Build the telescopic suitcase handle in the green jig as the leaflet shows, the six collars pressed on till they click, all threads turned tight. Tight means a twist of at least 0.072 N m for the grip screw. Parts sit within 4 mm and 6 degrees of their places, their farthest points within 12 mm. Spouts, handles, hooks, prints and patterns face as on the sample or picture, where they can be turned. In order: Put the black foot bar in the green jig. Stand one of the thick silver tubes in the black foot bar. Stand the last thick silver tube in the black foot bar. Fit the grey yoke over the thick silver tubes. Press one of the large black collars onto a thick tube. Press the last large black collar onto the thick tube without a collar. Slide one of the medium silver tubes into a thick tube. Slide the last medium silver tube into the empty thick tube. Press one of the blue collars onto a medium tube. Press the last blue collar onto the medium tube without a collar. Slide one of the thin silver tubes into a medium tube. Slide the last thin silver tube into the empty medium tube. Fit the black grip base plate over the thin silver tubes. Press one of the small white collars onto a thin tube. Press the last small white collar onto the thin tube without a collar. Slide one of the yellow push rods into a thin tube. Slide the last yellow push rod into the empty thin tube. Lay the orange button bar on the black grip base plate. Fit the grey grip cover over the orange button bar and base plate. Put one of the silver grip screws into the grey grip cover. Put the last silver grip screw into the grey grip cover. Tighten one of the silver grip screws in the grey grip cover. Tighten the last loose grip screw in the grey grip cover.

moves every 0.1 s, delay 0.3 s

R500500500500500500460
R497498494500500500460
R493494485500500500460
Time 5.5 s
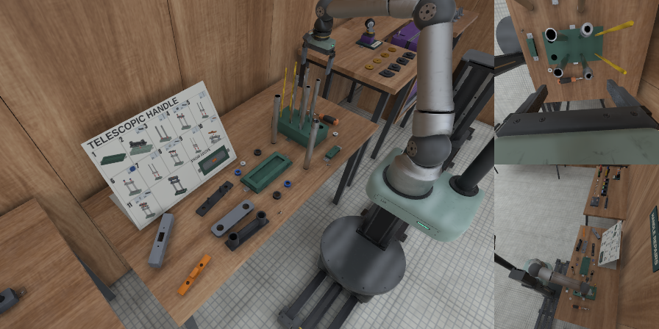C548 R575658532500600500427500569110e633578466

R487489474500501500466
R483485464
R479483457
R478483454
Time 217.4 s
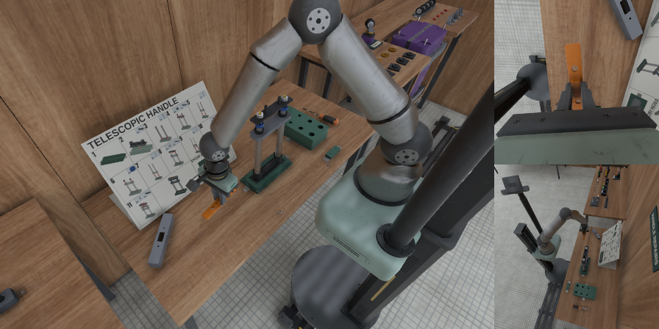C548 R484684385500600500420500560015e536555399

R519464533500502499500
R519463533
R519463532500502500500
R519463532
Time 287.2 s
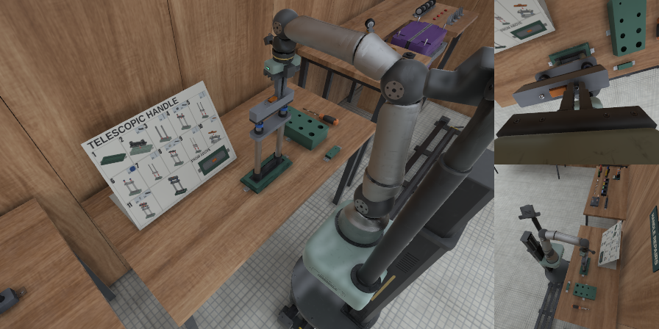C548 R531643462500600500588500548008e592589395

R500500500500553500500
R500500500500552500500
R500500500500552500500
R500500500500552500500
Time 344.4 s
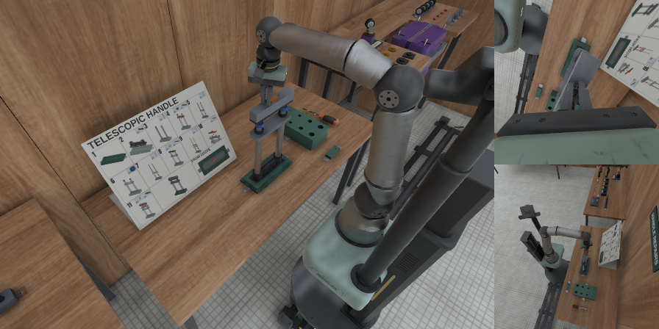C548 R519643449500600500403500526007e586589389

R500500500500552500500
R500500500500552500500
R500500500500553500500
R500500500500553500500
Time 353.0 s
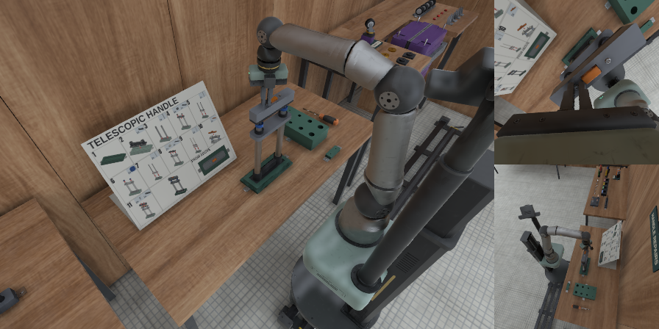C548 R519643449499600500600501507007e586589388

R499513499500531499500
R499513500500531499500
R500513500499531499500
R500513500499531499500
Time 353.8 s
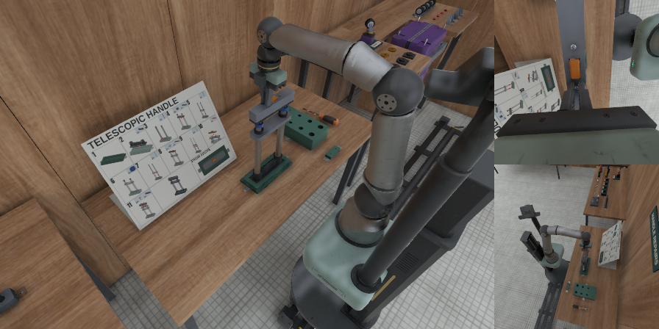C548 R519644449499600500566501425007e585589387

R500513500499531499500e493501495
R500513500499531499500
R499513499499532498500
R500513500499532498500
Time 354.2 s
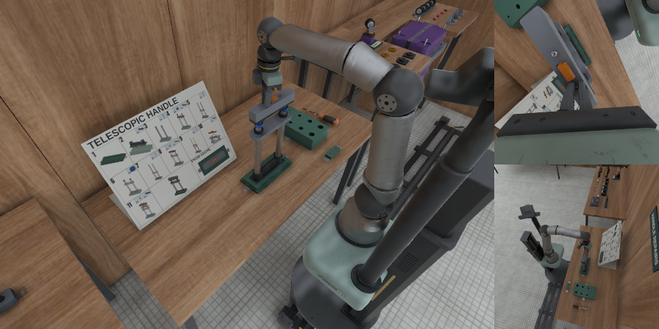C548 R519644449499600501525501403007e585589386

R500513500500531499500
R500513499500531499500
R500513499499531499500
R500513500499527499500e488503491
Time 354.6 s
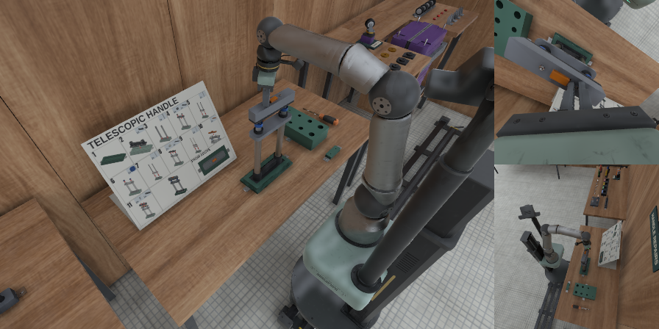C548 R519644449500600500478500402007e582590384

R500513500499516499500
hold
hold
hold
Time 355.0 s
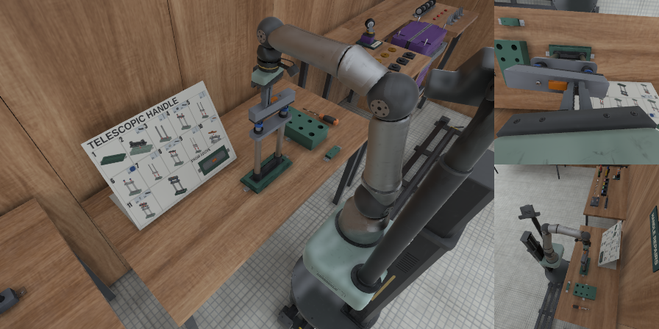C548 R519644449499600500439500421007e580590382

hold
R500507500e494502495
R500501500499499499500e489503492
R500500499500495499500e488503492
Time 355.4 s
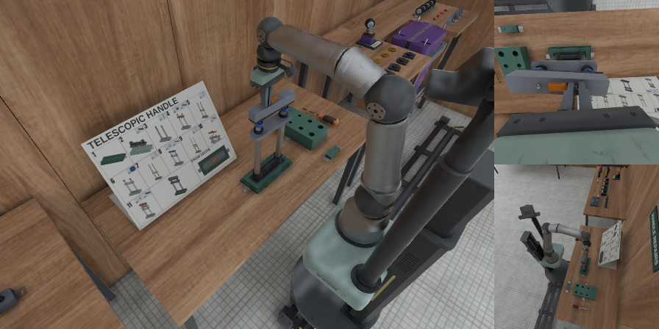C548 R519644449499600500435500424007e579591382

R500500500500492500500e491502493
R500500500500494500500
hold
hold
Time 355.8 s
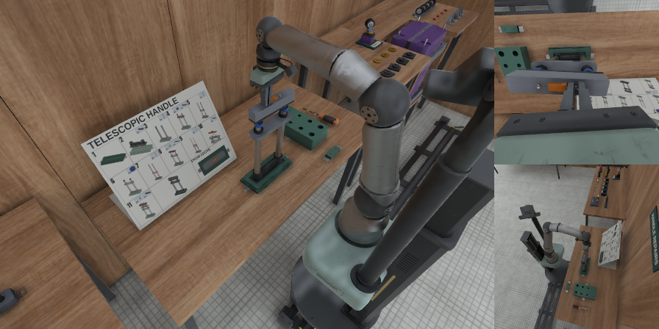C548 R519643449500600500437500423007e576592379

hold
hold
hold
R500500500500500500510
R500500500500500500506
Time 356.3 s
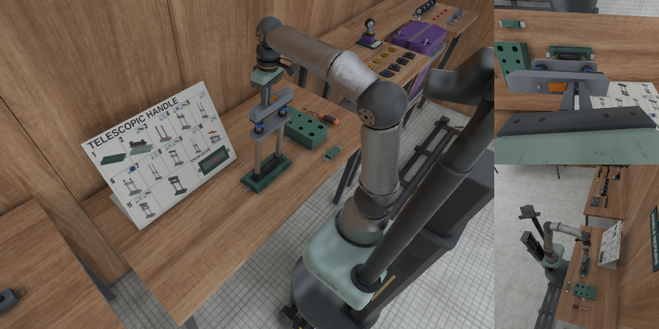C548 R519643449500600500441500419007e575592378

hold
R500501500
R500499500
R500495500
R500493500
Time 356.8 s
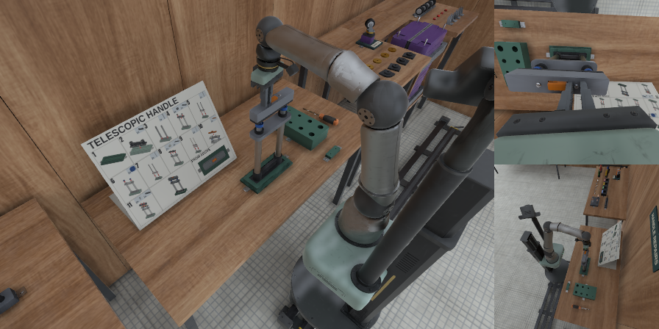C548 R519643449500600500441500419013e575592378

R500492500
R500494500
R500497500
hold
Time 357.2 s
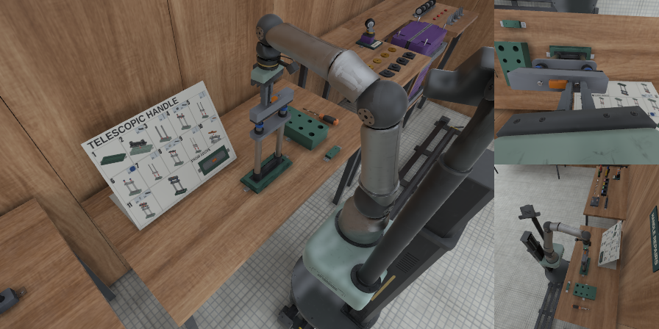C548 R519641449500600500441500419013e575592379

hold
R500493500500500500540
R500485500500500500540
R500479500500500500540
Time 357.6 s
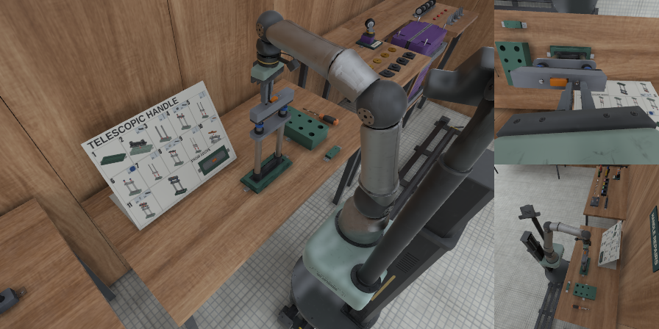C548 R519640449500600500441500419013e575592379

R500477500500500500528
R500480500
R500484500
R499491500
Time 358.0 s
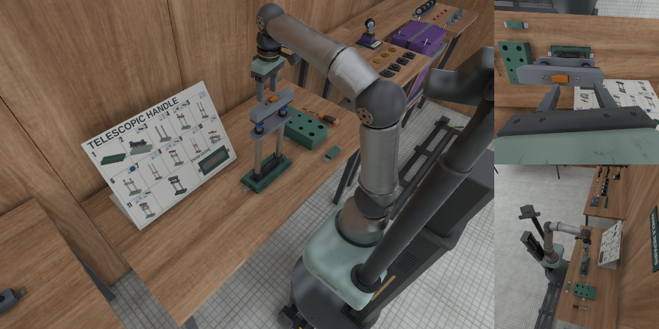C548 R519632449500600500441500419076e574592380

hold
hold
hold
hold
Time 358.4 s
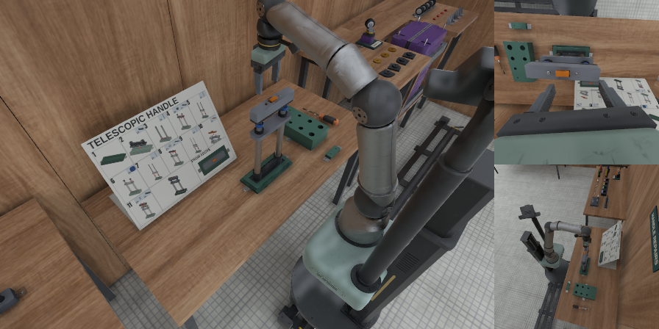C548 R519627449500600500441500419080e572592380

hold
hold
hold
hold
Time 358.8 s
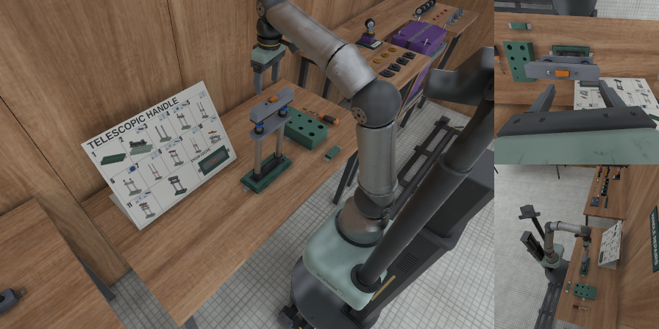C548 R519627449500600500441500419080e572593380

hold
hold
hold
hold
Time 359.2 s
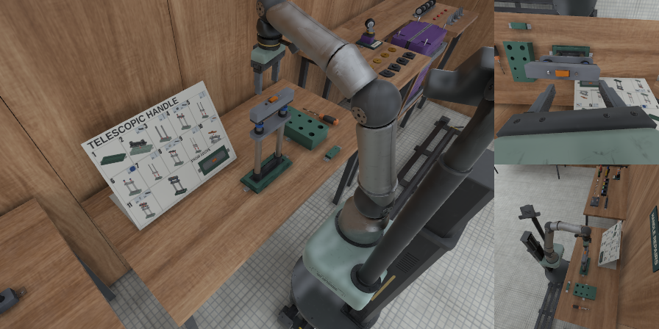C548 R519627449500600500441500419080e572592380

done
